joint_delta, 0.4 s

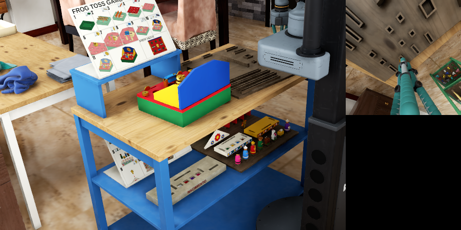R joints 62 -23 56 98 -8 29 -131, 439 -387 73, 0 -1 -100, 99 -10 1, 10. Torso joints 854. Base. Camera -753 1335 816, 68 -57 -46, -67 -74 -8

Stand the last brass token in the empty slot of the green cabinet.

R453446406622514472592490 B500500500
